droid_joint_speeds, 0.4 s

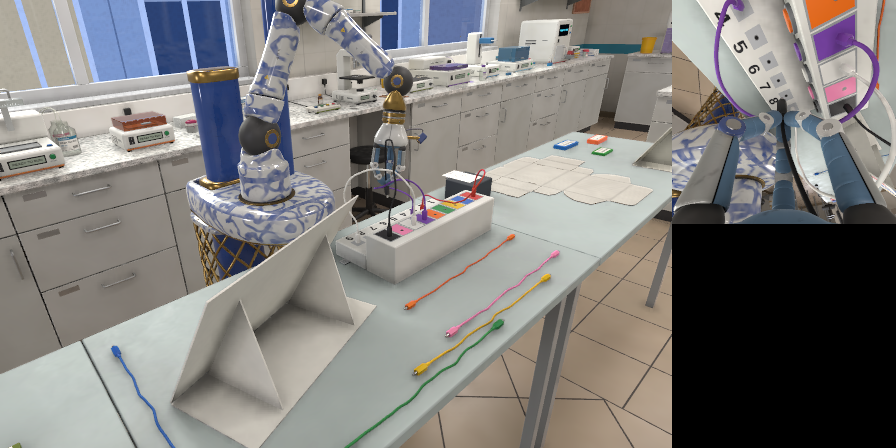R joints -96 19 -55 122 9 54 91, 307 227 199, 2 -19 -98, 59 -79 16, 3, tips 0 -11 146, 8 4 146, -8 4 147. Torso joints 582. Base. Camera 1070 -587 593, -70 58 -42, 65 76 -4

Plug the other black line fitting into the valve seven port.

[0.39, 0.46, 0.31, 0.05, 0.46, -0.24, -0.43, 1.00, 0.000, 0.000, 0.000, 0.000, 0.000, 0.000, 0.000, 0.000, 0.000, -0.001, 0.000, 0.000, 0.000]
